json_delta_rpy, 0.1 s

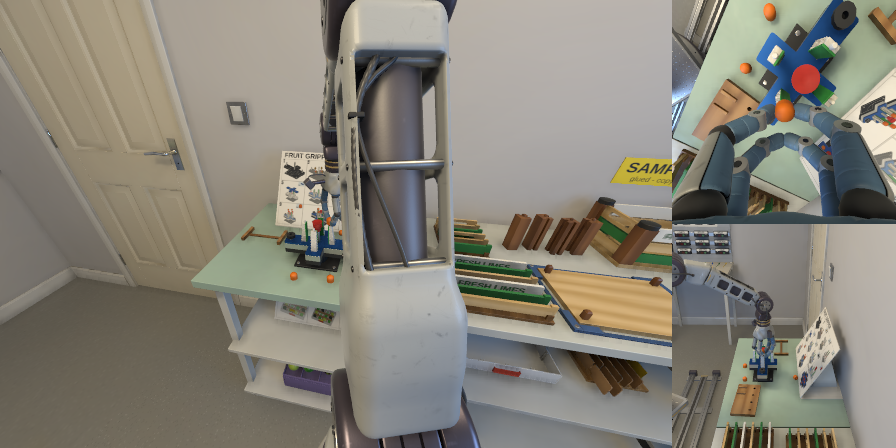R 674 -374 158, 0 0 -100, 90 -44 0, 15, tips 18 -14 146, 18 17 146, -18 5 143, -18 -5 143. Base. Head -52 31. Camera 295 119 511, 52 -68 -51, -79 -61 0

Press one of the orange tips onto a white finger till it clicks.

{"arm": {"position": {"x": 0.4, "y": -0.3, "z": -0.5}, "grip": 0.00}}
